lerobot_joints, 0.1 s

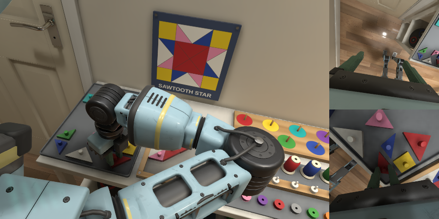R joints 118 59 -89 137 87 -89 19, 366 -223 27, -1 2 -100, 86 -51 -1, 23. L joints 146 50 -82 115 115 -106 70, 421 223 241, 0 0 -100, 0 -100 0, 110. Torso joints 322. Camera 29 -382 579, 71 6 -70, 14 -99 6
{"right_j1.pos": 117.5, "right_j2.pos": 58.8, "right_j3.pos": -88.6, "right_j4.pos": 137.0, "right_j5.pos": 86.6, "right_j6.pos": -89.1, "right_j7.pos": 18.8, "right_grip.pos": 20, "left_j1.pos": 145.8, "left_j2.pos": 49.8, "left_j3.pos": -82.2, "left_j4.pos": 114.9, "left_j5.pos": 115.1, "left_j6.pos": -106.0, "left_j7.pos": 69.9, "left_grip.pos": 100, "t1.pos": 322.5}

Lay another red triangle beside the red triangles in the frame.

{"right_j1.pos": 117.5, "right_j2.pos": 58.8, "right_j3.pos": -88.6, "right_j4.pos": 137.0, "right_j5.pos": 86.6, "right_j6.pos": -89.1, "right_j7.pos": 18.8, "right_grip.pos": 0, "left_j1.pos": 145.8, "left_j2.pos": 49.8, "left_j3.pos": -82.2, "left_j4.pos": 114.9, "left_j5.pos": 115.1, "left_j6.pos": -106.0, "left_j7.pos": 69.9, "left_grip.pos": 100, "t1.pos": 322.5}
